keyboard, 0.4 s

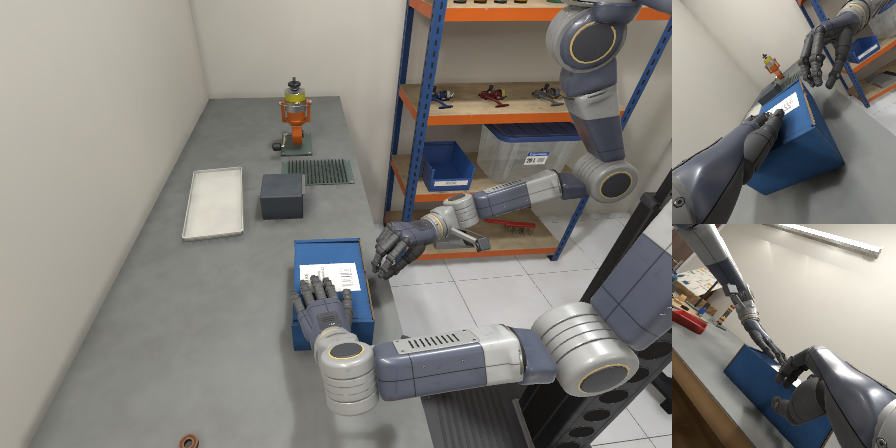R 105 549 550, -62 66 -42, -55 -75 -37, 18, tips 15 30 124, 24 63 126, 6 63 125, -10 40 66, -21 39 59. L -7 587 424, -8 94 33, 22 34 -91, 29, tips 55 -104 74, 27 -143 98, 4 -153 100, -18 -145 97, -40 -123 85. Base. Camera 616, 1 61 79, 100 -1 0

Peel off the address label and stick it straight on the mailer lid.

R> a11 f8 s5 x1 L> d19 w1 x14 middle 0 0 2
